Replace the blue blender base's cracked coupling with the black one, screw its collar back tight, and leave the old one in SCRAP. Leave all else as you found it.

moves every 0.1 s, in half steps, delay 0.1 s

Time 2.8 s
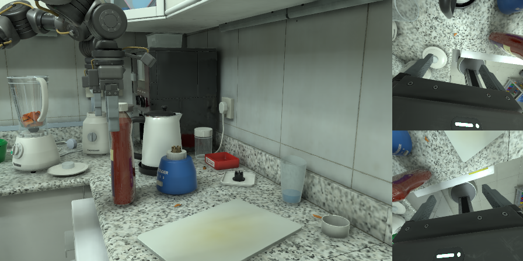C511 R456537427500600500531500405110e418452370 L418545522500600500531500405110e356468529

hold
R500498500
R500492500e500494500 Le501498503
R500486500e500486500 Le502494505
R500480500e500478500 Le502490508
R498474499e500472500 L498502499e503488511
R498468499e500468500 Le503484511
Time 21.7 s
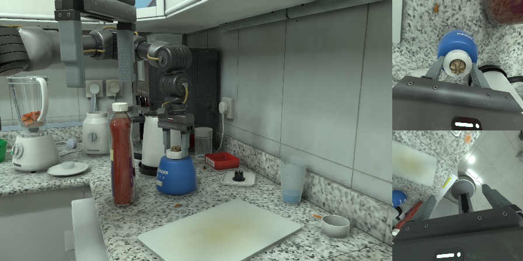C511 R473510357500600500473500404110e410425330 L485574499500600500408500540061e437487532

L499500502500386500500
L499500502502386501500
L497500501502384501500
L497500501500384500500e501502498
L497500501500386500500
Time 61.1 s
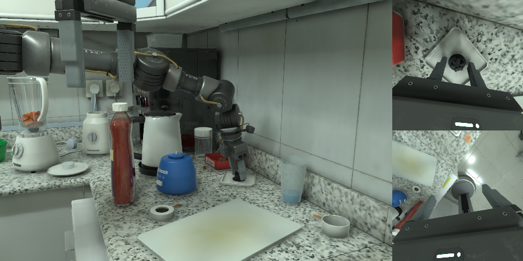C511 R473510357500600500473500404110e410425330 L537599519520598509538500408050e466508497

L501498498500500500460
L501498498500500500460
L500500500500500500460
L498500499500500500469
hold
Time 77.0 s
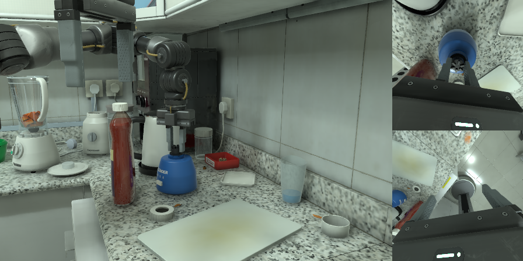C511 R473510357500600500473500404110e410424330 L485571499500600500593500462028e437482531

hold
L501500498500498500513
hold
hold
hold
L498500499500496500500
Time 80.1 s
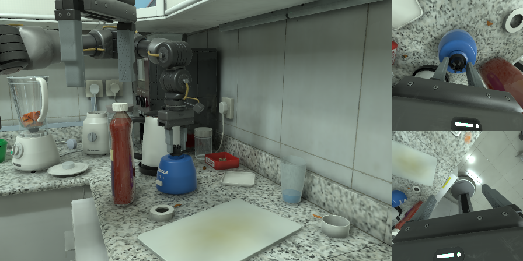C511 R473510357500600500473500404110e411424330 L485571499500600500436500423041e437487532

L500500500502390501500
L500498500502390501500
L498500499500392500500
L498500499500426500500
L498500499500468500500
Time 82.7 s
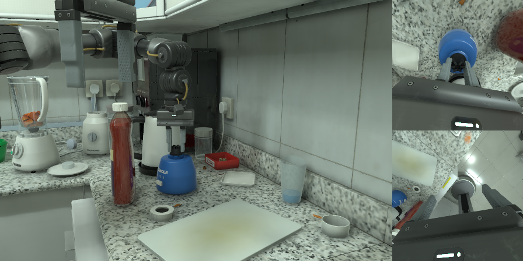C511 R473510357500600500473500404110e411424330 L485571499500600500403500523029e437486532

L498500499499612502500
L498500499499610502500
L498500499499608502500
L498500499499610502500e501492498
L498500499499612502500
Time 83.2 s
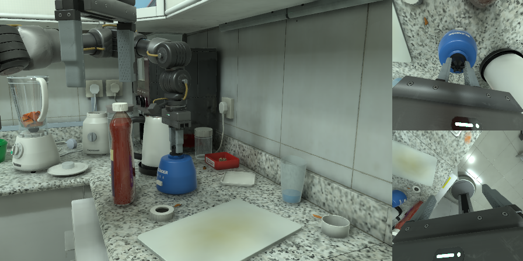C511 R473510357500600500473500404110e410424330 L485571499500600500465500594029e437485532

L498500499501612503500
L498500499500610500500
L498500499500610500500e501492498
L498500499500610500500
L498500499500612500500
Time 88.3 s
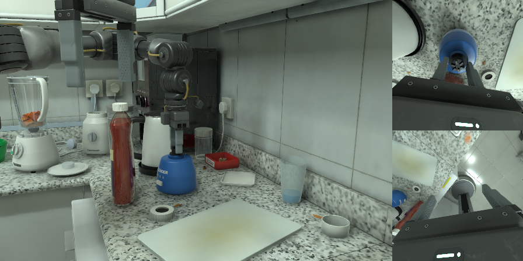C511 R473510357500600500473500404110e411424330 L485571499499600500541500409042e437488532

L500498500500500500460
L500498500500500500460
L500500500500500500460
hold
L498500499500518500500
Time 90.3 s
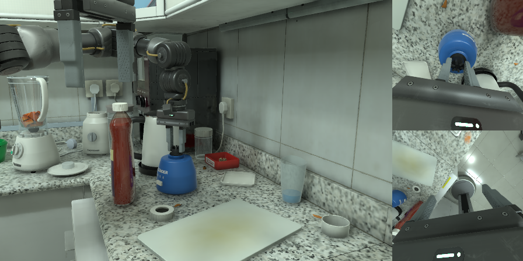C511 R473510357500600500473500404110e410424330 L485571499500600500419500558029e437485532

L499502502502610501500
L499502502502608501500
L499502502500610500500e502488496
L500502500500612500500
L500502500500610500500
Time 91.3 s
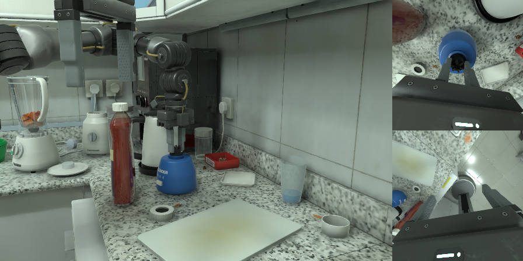C511 R473510357500600500473500404110e410424330 L485571499500600500580500560029e437484531

L500506500500606500500
L500506500500590500500
L500506500500572500500e501494498
L500506500500558500500
L500506500500542500500
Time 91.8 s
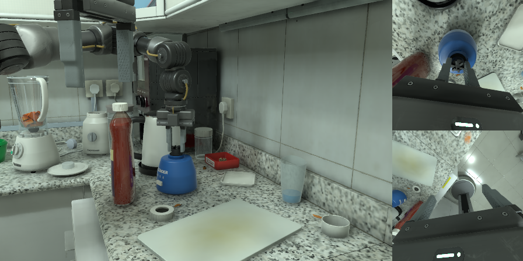C511 R473510357500600500473500404110e411424330 L485571499500600500598500480029e438482531

L500506500499524502500
hold
hold
L502500501500500500500
hold
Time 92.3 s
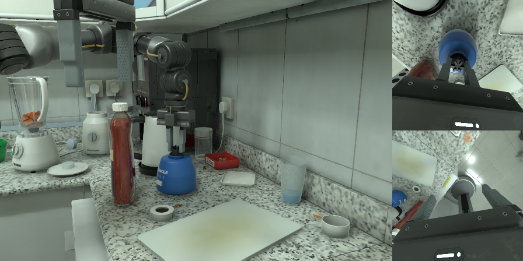C511 R473510357500600500473500404110e410424330 L485571499500600500593500463029e438482531

hold
hold
L500500500
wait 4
L500500500500500500517
hold
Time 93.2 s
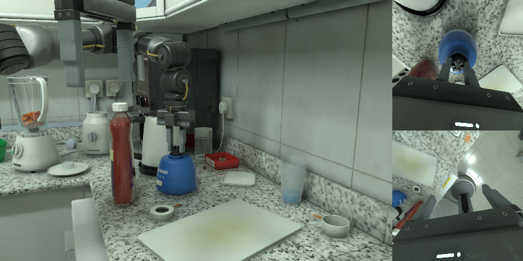C511 R473510357500600500473500404110e410424330 L485571499500600500593500463029e438482531

hold
hold
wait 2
L500494500500496500500
L498480499500484500500
L498468490500468500538
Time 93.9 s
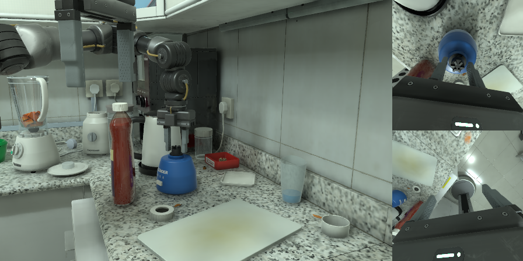C511 R473510357500600500473500404110e411424330 L485571499500600500593500464046e438482531

L500460470501454498500
L502466445503446499500
L503488418502444501500
L502514403500444500500
L503532402500442500500e556494446
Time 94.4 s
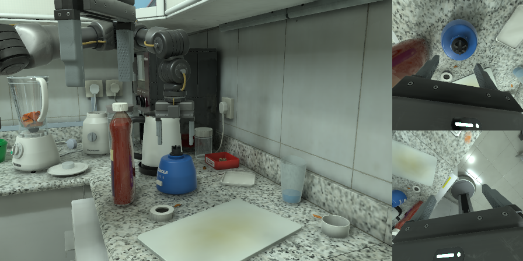C511 R473510357500600500473500404110e410424330 L485564487500600501600500508084e445478524

L498542406498442499500e556502442
L491546411498444499500
L483548414498442499500
L476548414500442500500
L471550419500442500500
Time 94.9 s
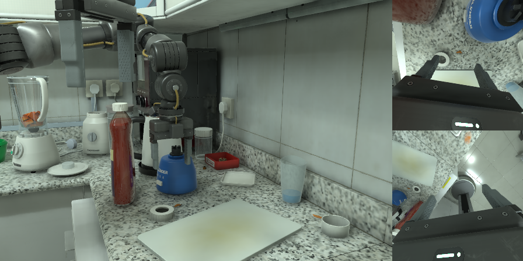C511 R473510357500600500473500404110e410424330 L483576463500600501583500556084e459481509

L472552429498442499500
L479550450498448499500
L488544476498456499500e516524475
L497532494500468500500e508514489
L499514502500484500500
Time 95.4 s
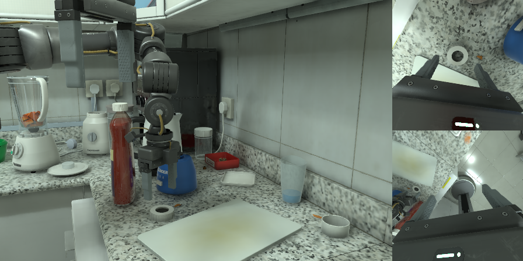C511 R473510357500600500473500404110e410424330 L478588450500600501550500587084e465489500

hold
hold
hold
L500500500
L500502500
L503516499
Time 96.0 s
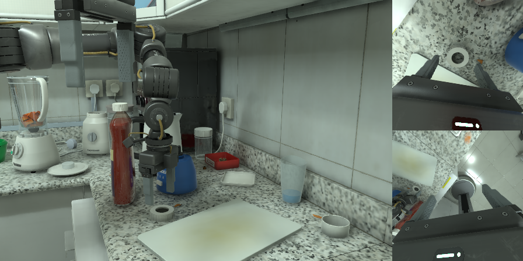C511 R473510357500600500473500404110e411424330 L478589450500600500546500589084e465489500

L505530498
L504540500
L503542499
L500538500
L500532500
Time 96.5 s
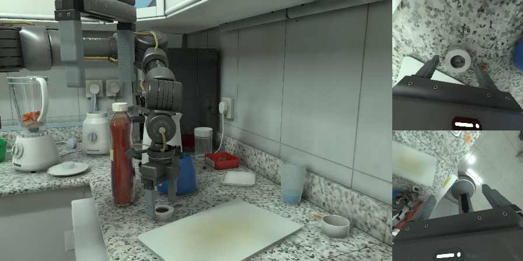C511 R473510357500600500473500404110e411424330 L479598449500600501546500589084e466494498

L500518500498500499500
hold
hold
L498498499500500500460
L500500500500500500460
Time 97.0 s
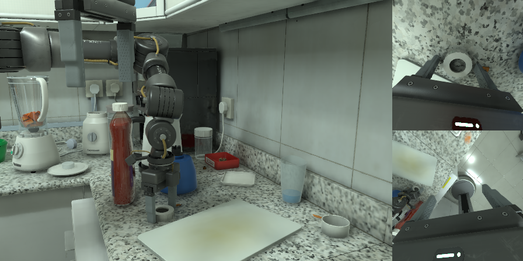C511 R473510357500600500473500404110e411424330 L479601450500600500546500589084e466497498

L500500500500500500460
L500500500500500500460
L500500500500500500490
L500500500500500500490
L498500499500500500490
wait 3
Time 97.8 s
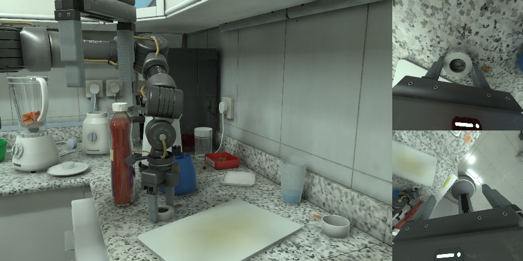C511 R473510357500600500473500404110e411424330 L479601450500600500547500589061e466497498

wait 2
L500482500
L500464500500496500500
L500444500500476500500
L500430500500452500500
L505426512500426500500e486454522
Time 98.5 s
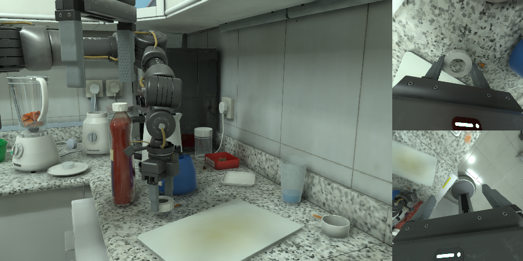C511 R473510357500600500473500404110e411424330 L479591450500600500531500595061e465491501

L511430526502408501500
L516442543502402501500
L520456556500402500500
L522462564500400500500
L521462566500398500500e465484545
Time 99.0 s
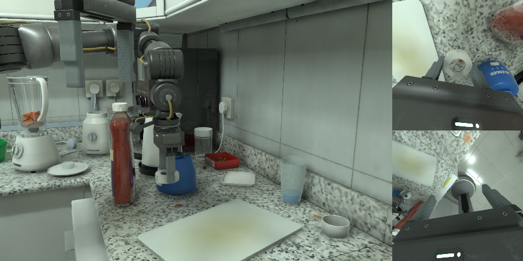C511 R473510357500600500473500404110e411424330 L483576461500600500448500585061e458485511

L517464566502402501500e467474537
L512462566502400501500e464472537
L505462566500402500500e460482540
L500464568500402500500e459494542
L495468572500400500500e459492539
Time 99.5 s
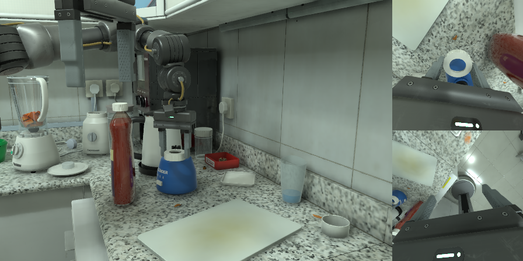C511 R473510357500600500473500404110e410424330 L486567479500600500401500512061e447480522

L497474573502400501500e461492536
L496484575502400501500e461504534
L496492571500404500500e462514532
L497498557500416500500
L498502542500434500500
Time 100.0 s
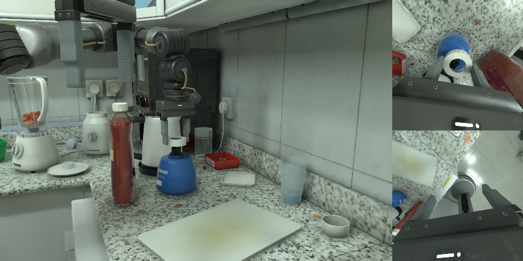C511 R473510357500600500473500404110e411424330 L485563497500600499426499433061e437481531

L498504521502464501500
hold
hold
hold
hold
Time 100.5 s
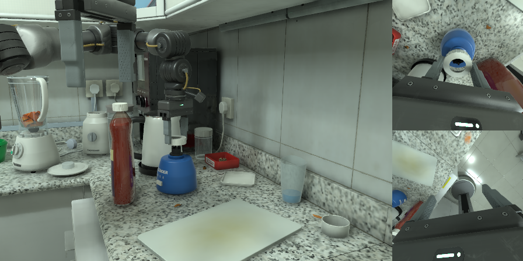C511 R473510357500600500473500404110e410424330 L485564499499600500437500422061e436482532

hold
L500514500
L501530498501500498500
L501538498
L501534498
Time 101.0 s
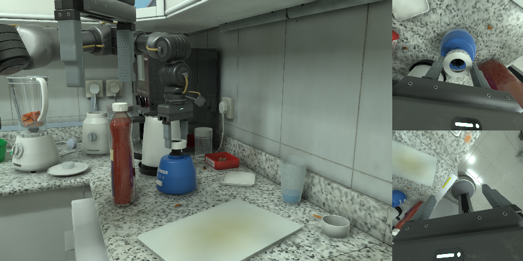C511 R473510357500600500473500404110e410424330 L485569499500600501437500422061e437484532

L498522499
hold
hold
hold
hold
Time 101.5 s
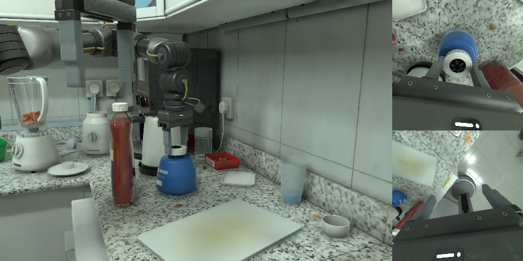C511 R473510357500600500473500404110e410424330 L485571499500600500437501422061e437485532

L500502500
L500504500
L500508500
L500508500
L500508500
L500508500
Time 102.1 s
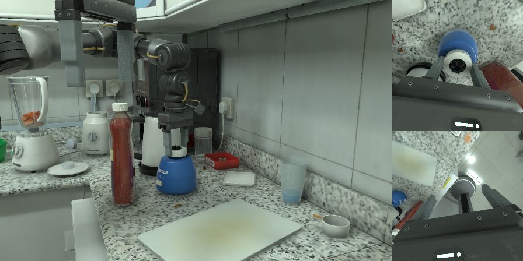C511 R473510357500600500473500404110e410424330 L485573499500600500437500422061e438486531

L500508500
hold
hold
hold
L500502500500544500500
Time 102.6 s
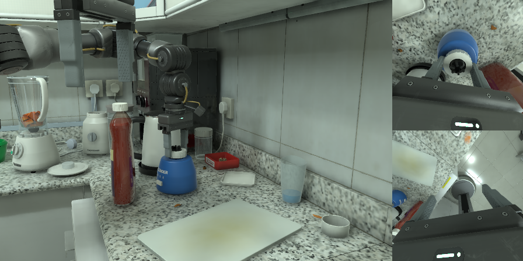C511 R473510357500600500473500404110e410424330 L485574499500600500437500422061e438486531

L500504500500588500500e501492498
L500504500500610500500
L500504500500614500500
L500504500500612500500
L500504500500612500500e501494498
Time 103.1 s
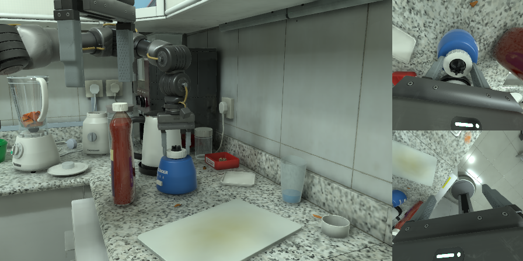C511 R473510357500600500473500404110e411424330 L485574499500600500400500500061e438485531

L500504500500614500500
L500504500500614500500
L500504500500612500500
L498504499500612500500e501494498
L498504499500612500500
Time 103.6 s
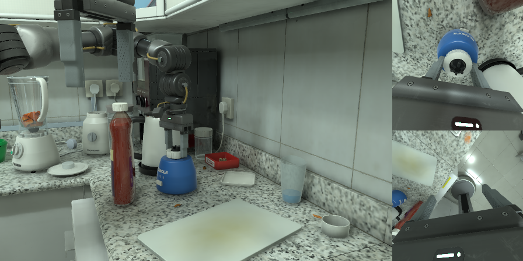C511 R473510357500600500473500404110e411424330 L485574499500600500438500578061e438484531

L498504499500614500500
L498504499500614500500
L498504499500614500500
L500504500500614500500
L500504500500612500500
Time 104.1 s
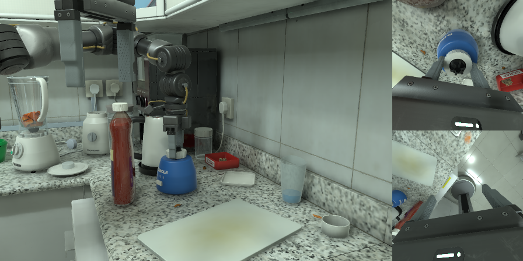C511 R473510357500600500473500404110e411424330 L485574499500600500542500591061e438483531

L500504500500614500500
L500502500500612500500
L500502500500612500500
L500502500500612500500
L500502500499612497500
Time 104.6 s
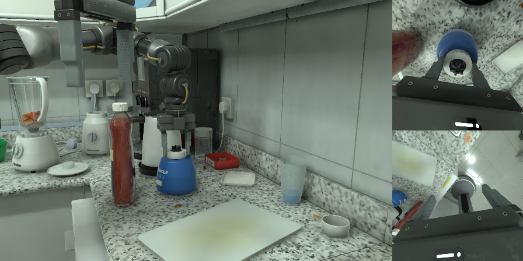C511 R473510357500600500473500404110e410424330 L485574499500600500599500513061e438483531

L500502500498606499500
L500502500500568500500
L500502500501526498500
hold
hold
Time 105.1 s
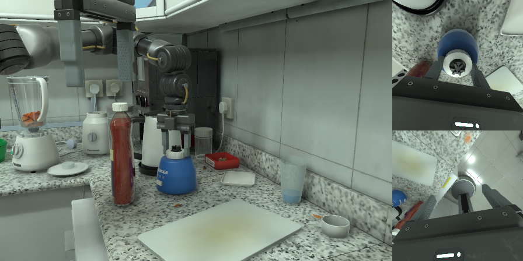C511 R473510357500600500473500404110e410424330 L485574499500600500593500463061e438483531

L500500500500500500500
hold
hold
hold
L500500500500500500512
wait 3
L500500500500496500500
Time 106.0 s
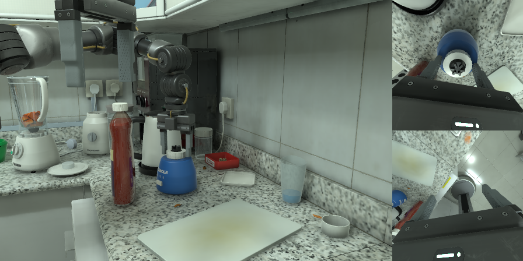C511 R473510357500600500473500404110e410424330 L485574499500600500593500463073e438483531

L500500500500464500500
L500502500500422500500
L500502500500398500500
L500500500500390500500
L500498500500390500500e495500504
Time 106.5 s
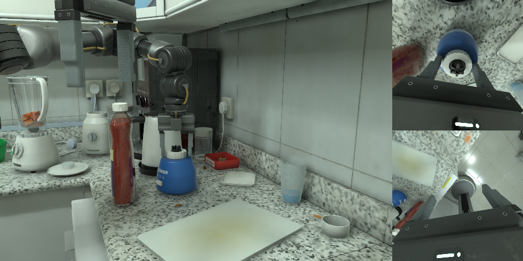C511 R473510357500600500473500404110e410424330 L485575499500600500598501517073e438484531

L500498500501390498500
L498498499500390500500
L498500499500390500500
L500500500500390500500
L500500500500388500500e500500500
